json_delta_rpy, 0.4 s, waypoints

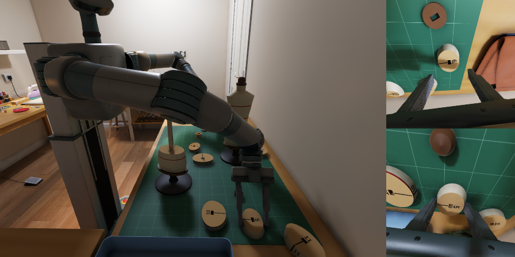R 685 -325 19, 3 -55 -83, 100 5 0, 68. L 585 444 70, 53 14 -84, -27 96 0, 84. Base. Camera 563 -780 528, -13 91 -40, 99 13 -2

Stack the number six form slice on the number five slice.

{"right": {"position": {"x": -5.2, "y": 0.8, "z": 34.0}, "rotation": {"roll": 0.5, "pitch": -0.2, "yaw": -2.6}, "grip": 0.49}, "left": {"position": {"x": -0.1, "y": 0.1, "z": 0.0}, "rotation": {"roll": -0.1, "pitch": 0.0, "yaw": 0.0}}}
